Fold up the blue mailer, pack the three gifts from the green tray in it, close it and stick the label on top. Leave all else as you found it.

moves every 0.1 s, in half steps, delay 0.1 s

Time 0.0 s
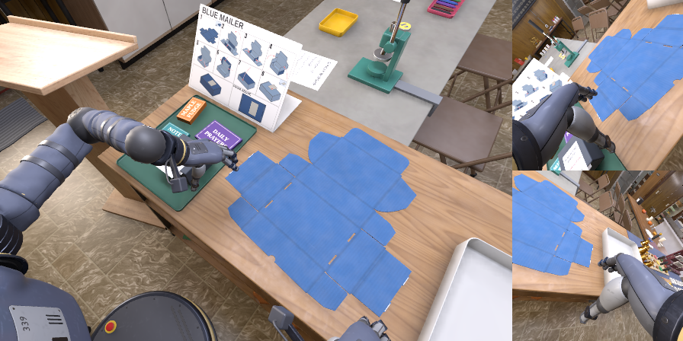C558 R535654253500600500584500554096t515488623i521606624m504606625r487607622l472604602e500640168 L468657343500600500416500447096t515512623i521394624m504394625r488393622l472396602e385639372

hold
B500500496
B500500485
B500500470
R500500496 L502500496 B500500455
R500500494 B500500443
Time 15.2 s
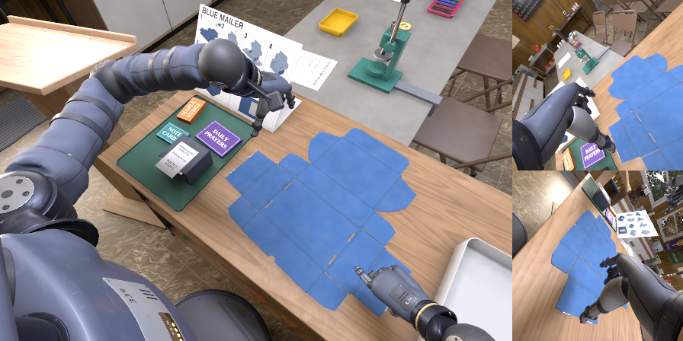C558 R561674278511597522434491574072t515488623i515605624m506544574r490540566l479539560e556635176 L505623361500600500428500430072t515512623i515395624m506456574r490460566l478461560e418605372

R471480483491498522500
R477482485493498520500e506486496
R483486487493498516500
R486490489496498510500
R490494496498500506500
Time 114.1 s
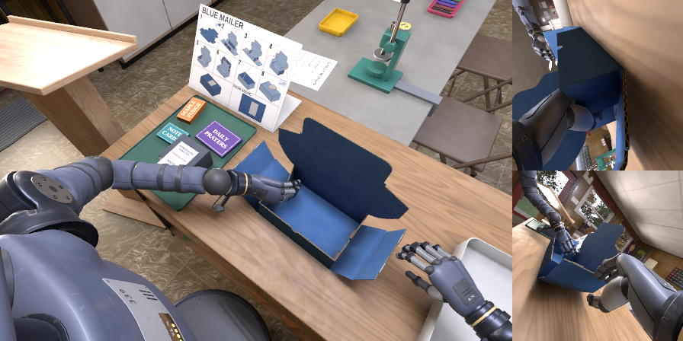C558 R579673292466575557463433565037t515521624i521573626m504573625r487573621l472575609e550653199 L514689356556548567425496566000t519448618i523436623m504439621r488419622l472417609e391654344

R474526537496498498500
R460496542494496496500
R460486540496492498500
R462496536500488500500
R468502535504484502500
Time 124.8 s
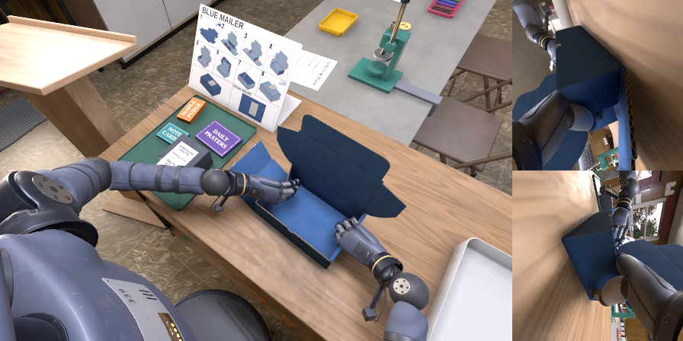C558 R557692317520576562416480550015t515535624i521566625m504565625r487561622l472563609e546658203 L513689356557546568425495566000t520447618i523435623m504438621r488419622l472417609e390654343

R498500502478506505500 Lt500501500i500499500m500499500r500499500l500499500
R498502504471506511500 L500502502498500500500t500502500i500498500m500498500r500497500l500497500
R498504504467506512500 L496488502488500503500t500504500i500497500m500497500r500496500l501499500
R500504506465506512500 L496472500478502509500t500504500i500497500m500496500r500495500l500496500
R500502506465506510500 L494464498471504513500t497522504i499492501m500491502r500495500l500495499
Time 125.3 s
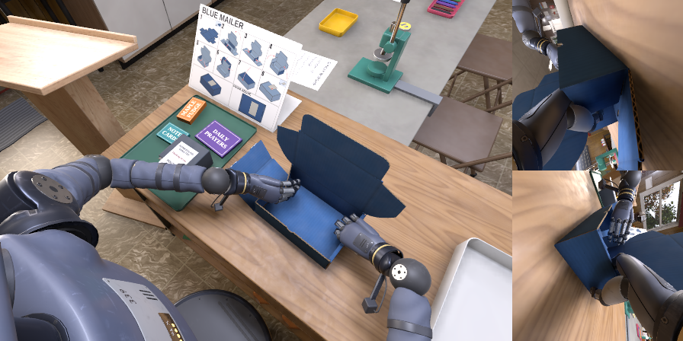C558 R557693317518588544420487558014t514537624i521565625m504565625r487561622l472563609e550654208 L513688356556550566425497566001t520450618i523432624m504436621r488417622l472415609e390652345

R502502504467504512500 L492464498469504515500t497523505m500492503r500499500l500497500
R502502502467504514500t501501500 L492464498469504513500t497521505i499496501m500496503r500503500l500501500
R502502504465502516500 L492462498469504513500t498512503i499502501r500506500l500504500
R502506504469502515500 L492464498469504515500t498506501m500500501r500507500l500505500
R502508504475502515500 L494464498469504515500t499504501r500507500l500506500
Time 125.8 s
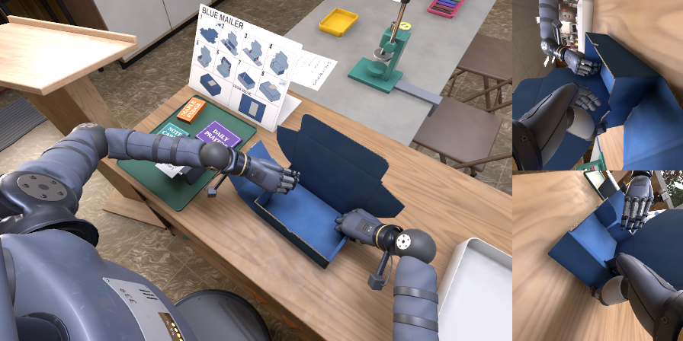C558 R557694317507599513423497564013t515538624i521565625m504565625r487561622l472563609e554648222 L511679354551572547427507568033t516475624i522425625m504428625r488416622l473413609e392637358

R500512500483500511500 L494464496469504513500t499502500r500507500
R500510500 L492464496469504513500r500506500l500506500
R500508498498500502500 L494468496471502513500l500506500
L496470498473502513500l500505500
L498480498482502509500l500503500
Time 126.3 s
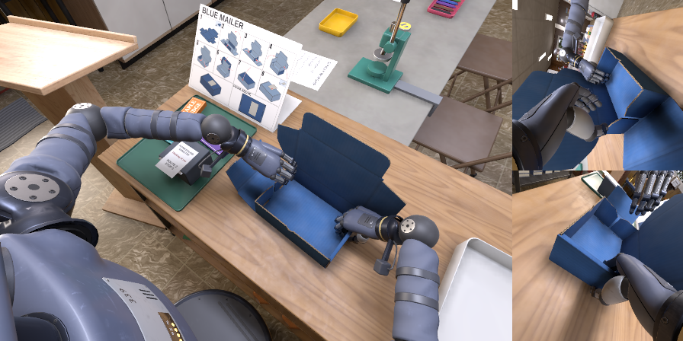C558 R556696317500600500423499564013t515538624i521565624m504565625r487561622l473563609e554646229 L509670353543587524428517567036t515478624i521428625m504428625r488426622l472422609e394628364

L500490500490502504500
hold
L500500500
hold
hold
hold
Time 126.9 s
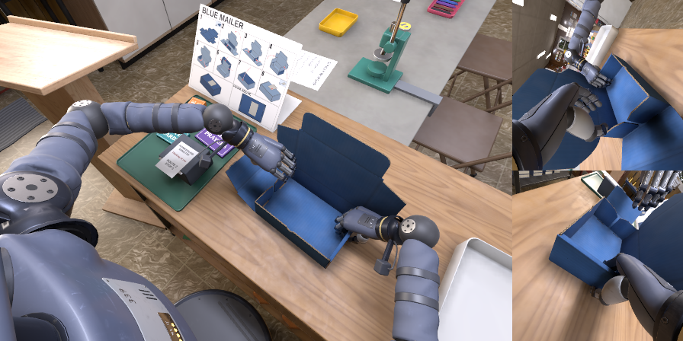C558 R556696317499600500423499564013t515538624i521565624m504565625r487561622l473563609e554646229 L508667352540590515428521566036t515478624i521428625m504428625r488426622l472425609e395627365

hold
L500500498
L498500498
hold
L500500500
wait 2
L479492521486496505500
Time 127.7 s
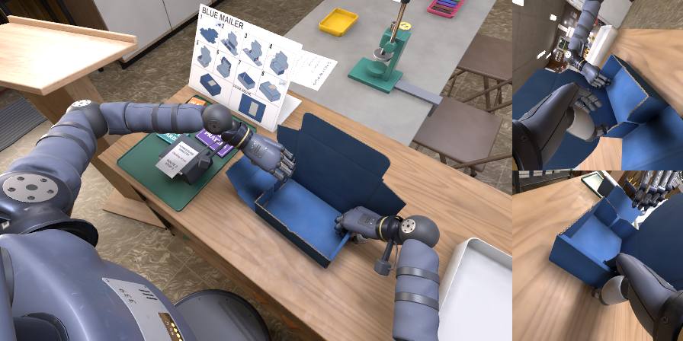C558 R556696317499600500423499564013t515538624i521565624m504565624r487561622l473563609e554646229 L508667352540590515428521566036t515478624i521428625m504428625r488426622l472425609e394627365

L454484544474492509500
L443480557467490510500
L443480555467492510500
L445482553468492508500
L445488551470494507500
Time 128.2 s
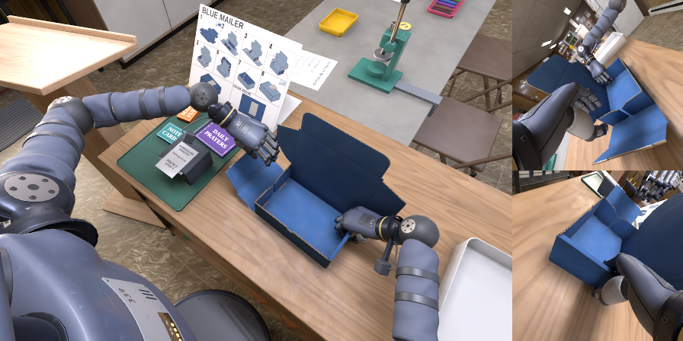C558 R556696317499600500423499564013t515538624i521565624m504565624r487561622l473563609e554646229 L494663364533594492422532553036t515478624i521428625m504428625r488426622l472425609e385622363

L441504555472498497500
L435522561477500487500
L433540561479502481500
L439550555481502477500
L460568536485500477500
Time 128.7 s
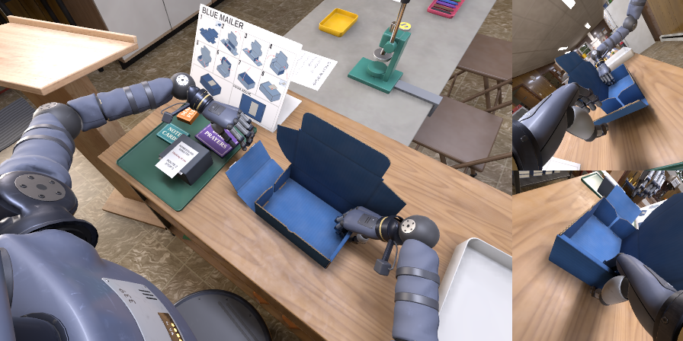C558 R556696317499600500423499564013t515538624i521565624m504565624r487561622l473563609e554646229 L478667377542587474426549545036t515478624i521428625m504428625r488426622l472425609e379624360

L483582517489496481500
L510576500489496481500
L529556487489498481500e541572474
L543514470496500492500e523546479
L552476456504498506500
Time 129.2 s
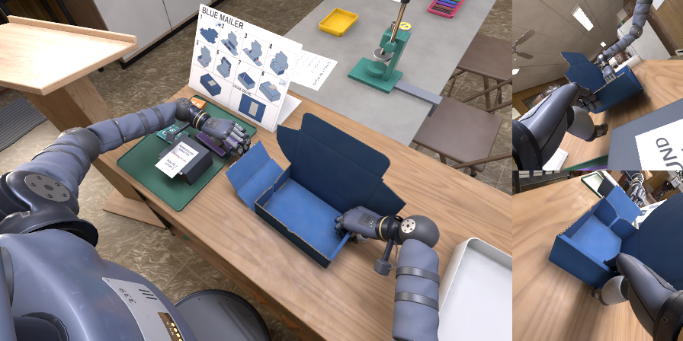C558 R556696317499600500423499564013t515538624i521565624m504565624r487561622l473563609e554646229 L480683377557575466436567538036t515478624i521428625m504428625r488426622l472425609e386641353

L554460453506494510500
L550468452504492506500
L546484456500494500500
L542498464496496494500
L538506468494500492500m501500501
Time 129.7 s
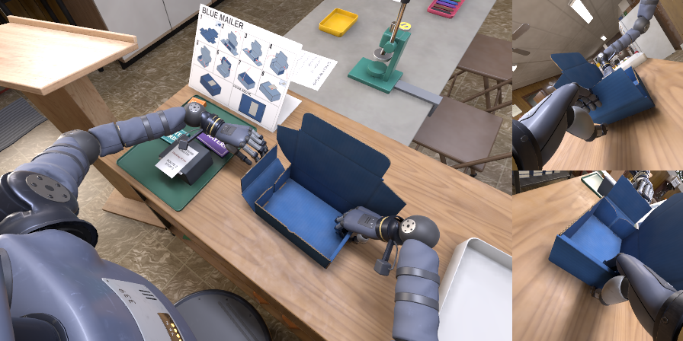C558 R556696316499600500423499564013t515537624i521565624m504565624r487561622l473563609e554646229 L492677367556577470431563536036t515478624i521428625m504428625r488426622l472425609e384640353

L535506470496504492500
L535504472498510494500i500498500
L535502474498516496500e544512506
L535504478498516498500m499500499e546506510
L531504481500514500500e542506506
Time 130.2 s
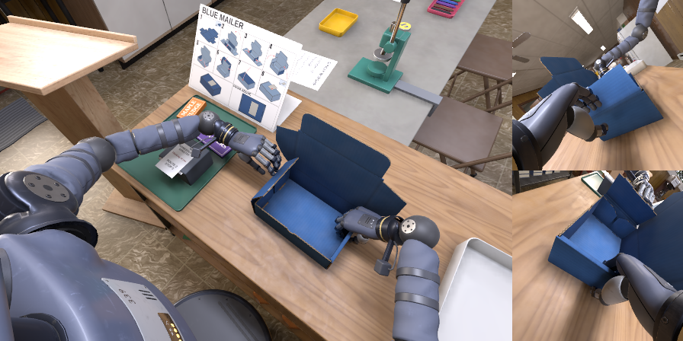C558 R557696316499600500423499564013t515537624i521564624m504565624r487561622l473563609e554646229 L502677359558573463439568539036t515478624i521428625m505428626r488426622l472425609e392646352

L523506485e528508501
L515508489
L513512489500500502500i499496501
L513516489502500504500
L510516490508500510500i500496501
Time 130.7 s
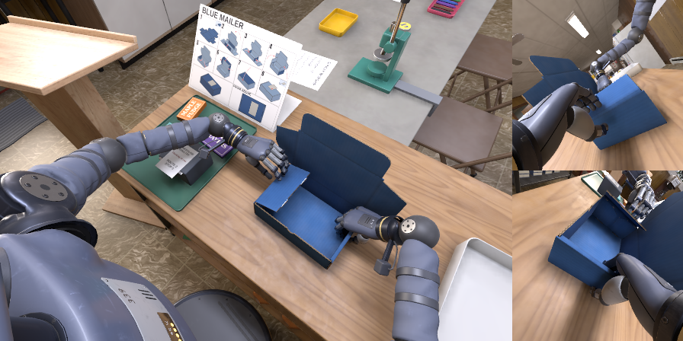C558 R557696316500600500423500564013t515537624i521564624m504565624r487561622l473563609e554646229 L506679356555573461440568542036t515478624i520427625m504429624r488426622l472425609e399647353

L508518492513500519500i501500500m500499502
L508518492517500525500i501501500m501499502
L508516494519500527500
L506514496519500527500i500501500
L504512496519500525500i500501500
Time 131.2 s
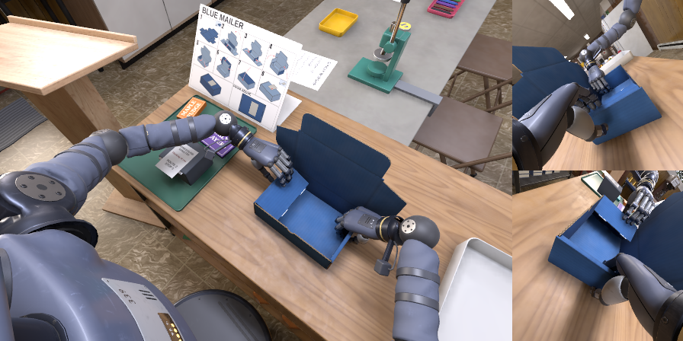C558 R557696316499600500423499564013t515537624i521564624m504565624r487561622l473563609e554646229 L508682354539587472429549551037t515478624i521426625m504425626r488426622l472425609e401642357

L502512498519500525500i500502500m500502500
L502512498519500525500m500502500
L504512498519500527500i499502500m500503500e521468521
L504514498519498527500
L504518498521498527500
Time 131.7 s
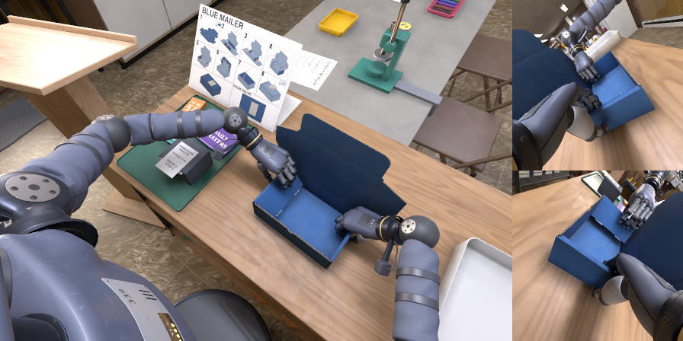C558 R556696316499600500423499564013t515537624i521564624m504565624r487561622l473563609e554646229 L508685354520597485421525556036t515478624i521428625m504427626r488426622l472425609e404636362

L506522496521502527500m499502500
L510524498517510523500
L514526503513516519500
L510526502511514515500i501500500
L506524500513506515500
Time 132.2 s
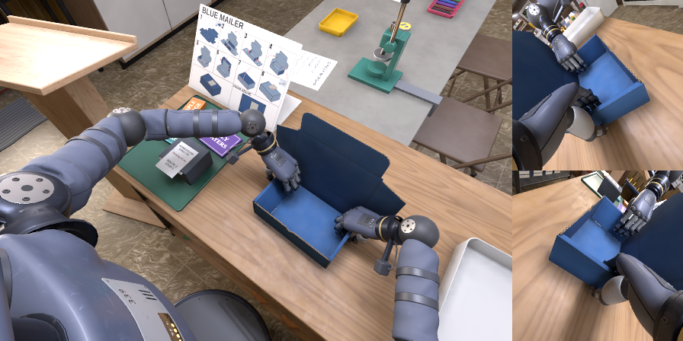C558 R556696317499600500423499564013t515538624i521565624m504565625r487562622l473563609e554646229 L510691354499600501424498565035t515478624i521428626m504428626r488426622l472425609e417633364

L502520500512500511500
L500514500508500508500
Lm501500499
hold
hold
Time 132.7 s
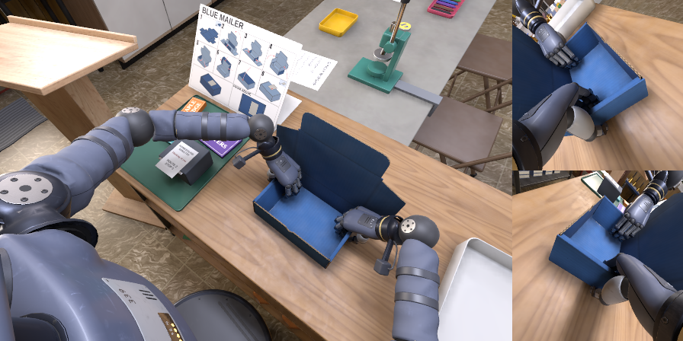C558 R556696317499600500423499564013t515538624i521565624m504565625r487562622l473563609e554646229 L510694354492599507425490565036t515478624i521427626m504428625r488426622l472425609e420632364

L496502500500498500500t500495500r500506500l500504500
L490502500m500499501
L490502502r500506500l500504500
L494500504t500496500r500501499l500505500
Lt500496500l500505500
L498500504t500496500l500505500
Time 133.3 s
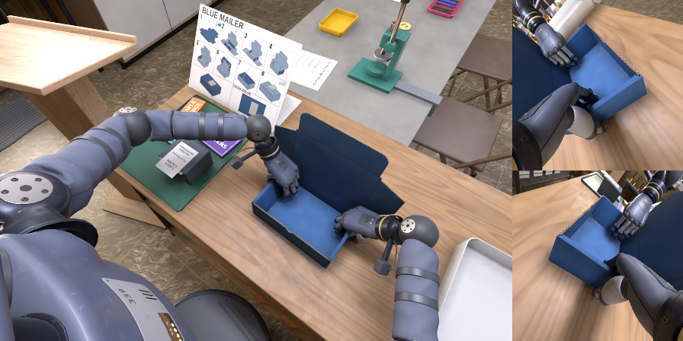C558 R556696317499600500423499564013t515538624i521566625m504565625r487562622l473563609e554646229 L508694354492599507424490564032t515473624i521427626m504426626r488430622l472430609e418632364

Lt500496500r500501500l500505500
R504506498 L498500502t500497500r500501500l500506500
L498500502t500496500l500506500
L498500504498500498500t501491497i499507499m500504499r500503499l501495500
L498500504494500494500t502480492i499513497m500508497r500504499
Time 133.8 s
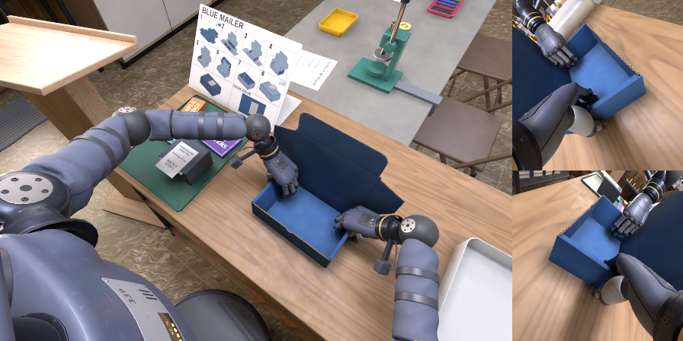C558 R556696317499600500423499564013t515538624i521567625m504565625r487563622l473563609e554646230 L508694354492599506424490564028t515469625i521426626m504426626r487429622l472436610e418632364

L498500504490498490500t503471487i499518495m500510496r500505499
L498498504489498487500t503473488m500510497
L500498504491500486500t503475489i500518495r501506499l500502499
L500496500501500476500t503479491r501506499l500502499
L500496498512500469500m500506498r500506499e450502498
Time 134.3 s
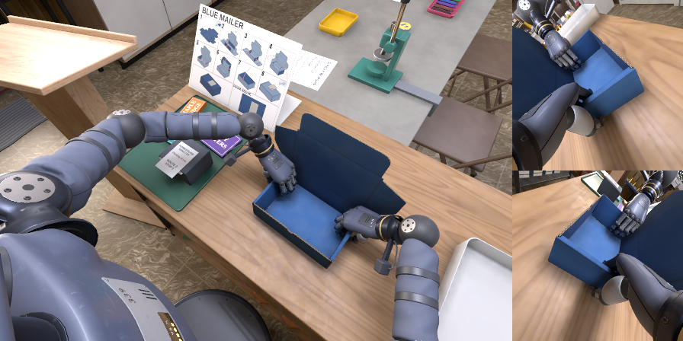C558 R557696317499600500423499564012t515537624i521564624m504565624r487562622l473563609e554646229 L508694355503600500424503565012t515459621i521433624m504432624r488433621l473432609e411634363

L498496496518502465500t502483493m500505498r500505499
L500496496520504463500i499511497m500504499r500505499
L500498494520504463500i499511497r500505499
L500498496520504463500t502484493i499511497m500503499r500503500
L500494496520506465500m500504499r500503499
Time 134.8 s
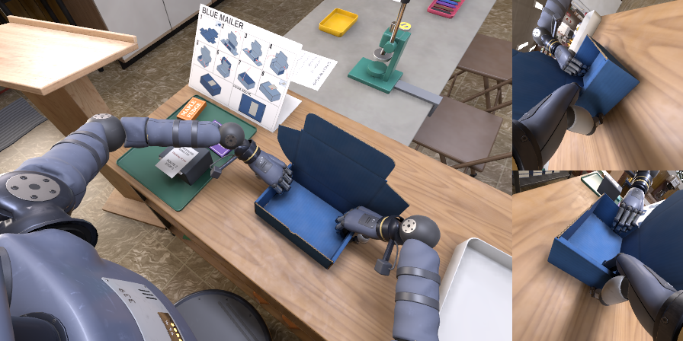C558 R557696317499600500423499564013t515536624i521563624m504565624r487561622l473563609e554646229 L507693356531594514427514567004t515456620i521437624m504436623r488437621l473433609e400635361

L500494496522506467500t502482492
L498494498522506467500t500479491r500503499
L498494498520508469500t497478490r500501500
L500500498513506479500i500507498m500501500
L500506496t493476488r500501500
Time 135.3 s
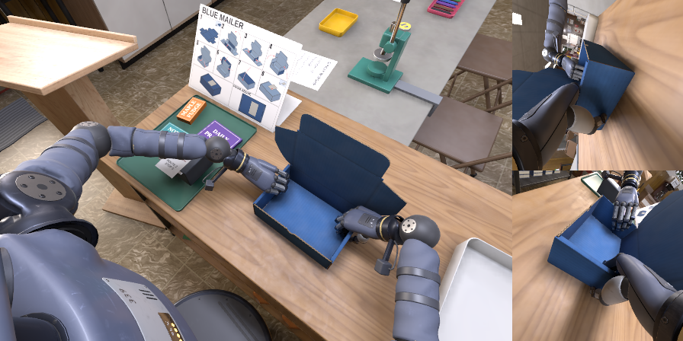C558 R556695317499600501423499564013t515537624i521564624m504565624r487561622l473563609e554646229 L508692356554579528434519573005t522460623i521440623m504439623r488439621l473433609e391638358

hold
L498506494502506492500t491477489
hold
hold
L498516494502506490500t490478489r501502499
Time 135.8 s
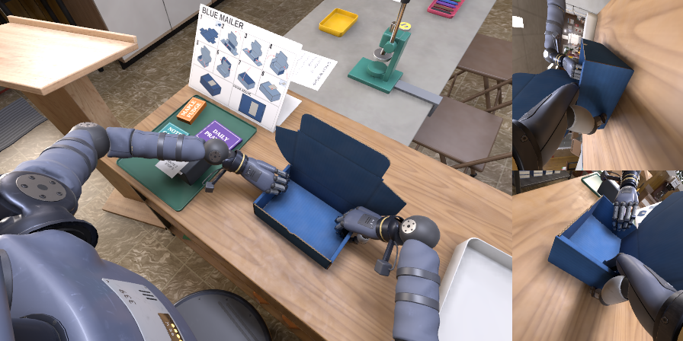C558 R556696316499600500423499564013t515537624i521564624m504565624r487561622l473563609e554646229 L508692356555577531434518573005t521460623i521440623m504439623r487439621l473433609e391638358

L496526496505506488500
L494538494505506488500t499476488i499509497m500502499
R502506504 L492550492502504490500
L492542492494502496500
L490536490484500499500e493520486
